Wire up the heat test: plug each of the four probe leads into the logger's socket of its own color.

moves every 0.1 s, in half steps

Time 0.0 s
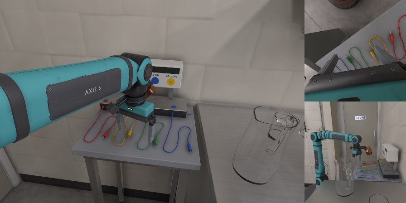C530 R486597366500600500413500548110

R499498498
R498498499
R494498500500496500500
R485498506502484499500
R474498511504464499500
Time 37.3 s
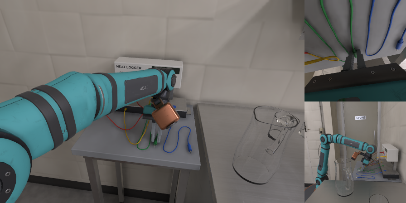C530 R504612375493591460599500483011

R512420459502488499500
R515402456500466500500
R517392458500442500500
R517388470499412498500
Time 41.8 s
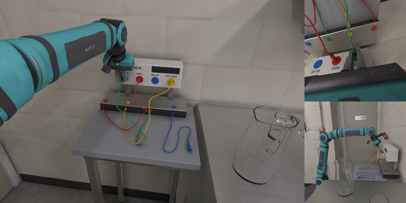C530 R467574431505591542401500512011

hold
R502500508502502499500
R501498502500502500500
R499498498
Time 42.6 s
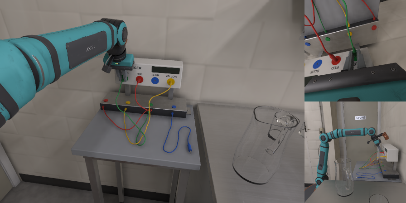C530 R467574431505591542401500512011

R501498496500500500515
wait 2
R499496498
R499496498
R499494498
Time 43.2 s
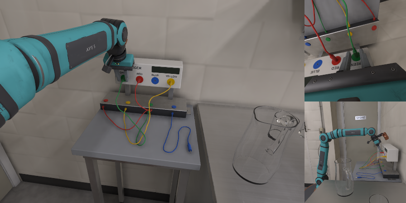C530 R467574431505591542401500512026

R499490498
R501482496
R504474493500502500500
R519468480500512500500
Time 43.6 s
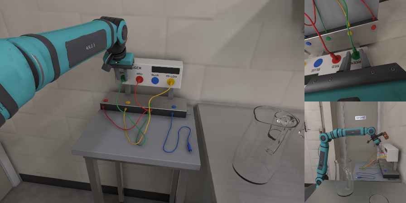C530 R467572431505591542401500513026

R540468464500526500500
R568474440500554500500
R594482418500584500500
R614488400498610501500
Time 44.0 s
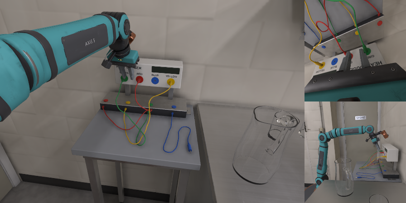C530 R476569423514591539407499536026

R625492389498628501500
R627496382496638501500
R626500378497644503500
R623508375495646505500
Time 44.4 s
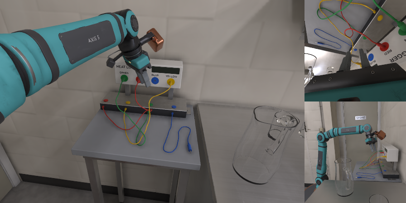C530 R493568408532592523445499583026

R621520375496646507500
R617538376498646507500
R615554377500644508500
R612566378500644508500
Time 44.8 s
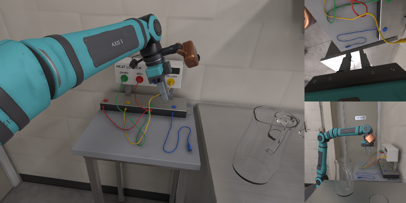C530 R514574387533594491530498595026

R608572381502644508500
R599576392502644506500
R585578408503640503500
R560578432501622502500
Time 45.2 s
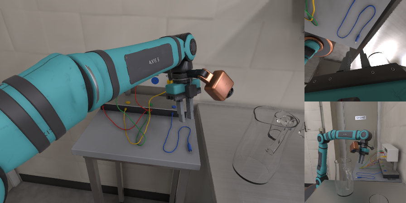C530 R530585370514596475589499546026

R537578454501600502500
R518574476498568501500
R505566488498542501500
R501548496
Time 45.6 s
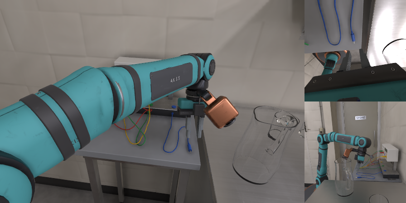C530 R535596364502596471600500505026

R498532499
R498516499
R498508499
hold
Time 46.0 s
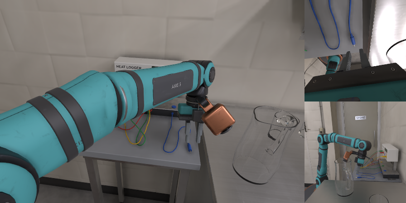C530 R535602364500596471600500499026

hold
hold
hold
R498502499500500500497
R498510499498500501495
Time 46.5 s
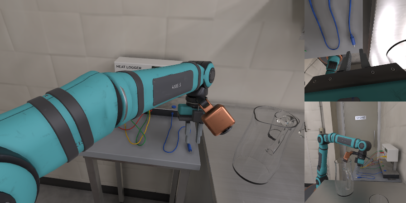C530 R535602364500596471600500499023

R497520497496500499500
R498528499492500500500
R497532505490500501500
R497534511487500499500
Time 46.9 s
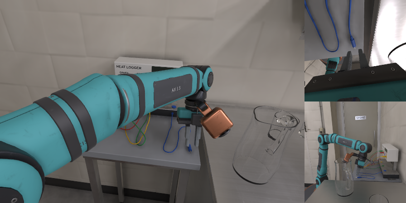C530 R535607364500595468600500499021

R498532515487500499500
R497528518487500499500
R497520519490500501500
R499512519
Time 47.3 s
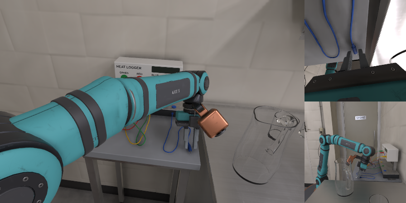C530 R535612367500592461600500499021

R499508513
R498506507498500501500
R499502502
hold
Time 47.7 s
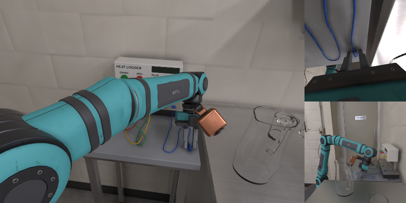C530 R535613369499591460600500499021

hold
R498498499500500500479
hold
hold
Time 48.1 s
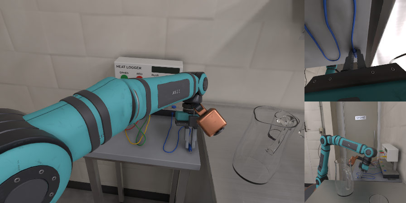C530 R535613369499591459600500499011

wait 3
R498486499
R498470499
R499440498500494500500
R502416499499484498500
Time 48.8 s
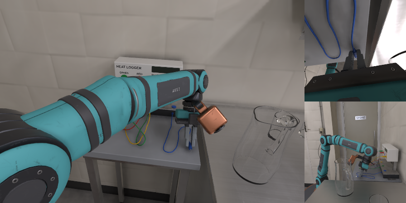C530 R535610369499591459600501500011

R504396499499460498500
R504388501500432500500
R507384502500400500500
R509384504500376500500
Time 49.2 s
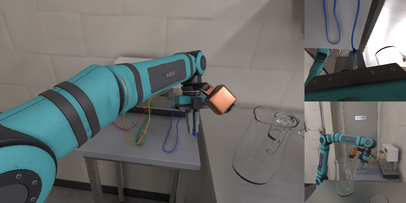C530 R536593369512591461595501530011

R510388506501360498500
R506400513501352498500
R490426530501350498500
R471454552501348498500
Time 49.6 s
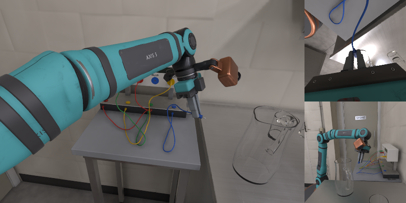C530 R537577371535592481546501589011

R447478577501348498500
R427490595504348499500
R413496607504350501500
R408498608504352501500
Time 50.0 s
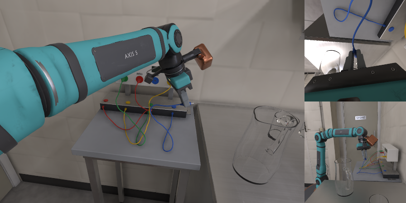C530 R527575385538592512466501594011

R405498607504356501500
R403498606504360501500
R402496604502376501500
R405498605503396503500
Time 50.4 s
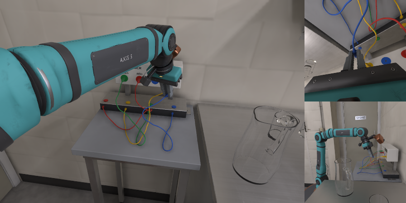C530 R513575401519592535410501544011

R418498593503428503500
R434500576503456503500
R458498551
R477498531
